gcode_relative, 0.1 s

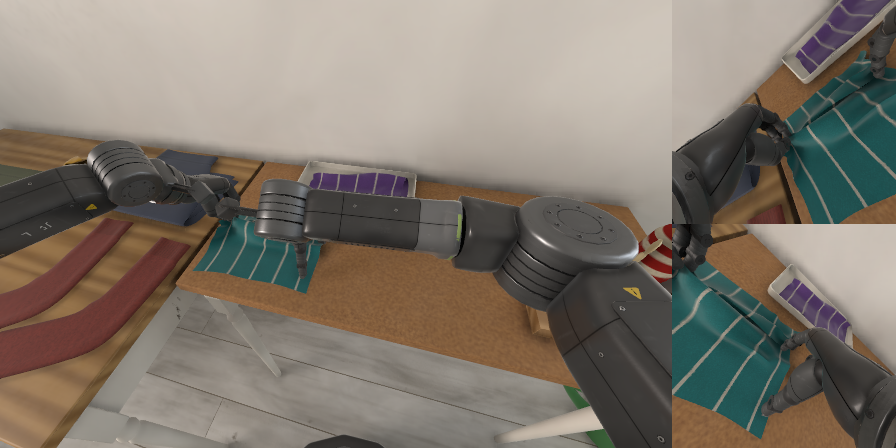R 496 152 18, -5 0 -100, 100 -2 -5, 94, tips 15 -11 124, 23 92 127, 7 104 125, -10 40 66, -21 39 60. L 527 349 44, 2 0 -100, -99 14 -2, 0, tips 18 -53 119, 23 -65 125, 6 -55 124, -10 -43 56, -22 -42 51. Base. Head 12 36. Camera 180 20 453, 66 16 -73, 20 -98 -4

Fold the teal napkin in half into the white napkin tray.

T1 G91 G1 X2.8 Y0.1 Z0.5 A0.0 B0.0 C0.0 S96.0
